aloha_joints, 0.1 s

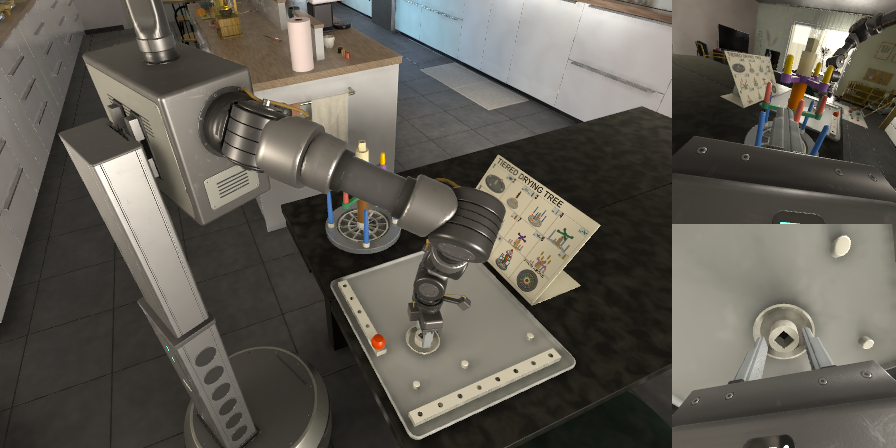R joints 60 65 -121 96 -33 -17 -25, 311 -491 836, -1 0 -100, -63 -77 0, 49. L joints 49 24 -61 39 -60 61 4, 580 130 1028, 6 -100 0, -100 -6 0, 0. Torso joints 936. Base. Camera -272 -827 1753, 52 57 -64, 71 -70 -5
[0.861, 0.422, -1.071, 0.681, -1.039, 1.072, 0.074, 0.00, 1.045, 1.131, -2.107, 1.674, -0.570, -0.299, -0.443, 0.45, 0.936, 0.000, 0.000, 0.000]

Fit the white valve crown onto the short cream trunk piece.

[0.861, 0.422, -1.072, 0.680, -1.039, 1.073, 0.074, 0.00, 1.026, 1.117, -2.107, 1.651, -0.549, -0.297, -0.450, 0.45, 0.936, 0.000, 0.000, 0.000]
